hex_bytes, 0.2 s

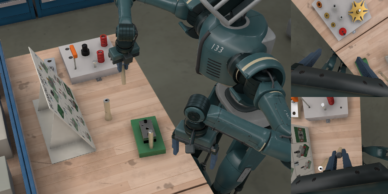R -126 1170 1475, -12 96 25, 88 -1 48, 17. L 114 1099 941, 0 100 2, -88 -1 48, 110. Base. Camera 1343, -2 67 74, 100 3 0

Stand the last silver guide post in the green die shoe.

5AF8157AA7F080783CFFE800800800800800800000800800800
